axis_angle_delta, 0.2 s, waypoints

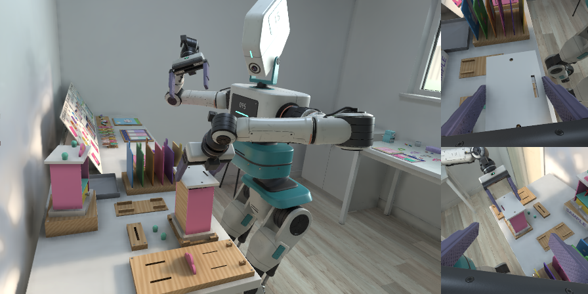R 346 -81 1178, 23 73 -64, 77 -54 -35, 128. L 413 210 953, -2 -67 -74, -100 2 1, 99. Base. Camera 738 997 1305, -44 -85 -29, -90 43 9

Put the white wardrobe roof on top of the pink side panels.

right position: 0.0 0.0 0.0
left position: 0.0 0.0 -0.8; rotation: 0.09 -0.98 -0.16 0.1; gripper: 8.5
base: 0.0 0.0 0.0
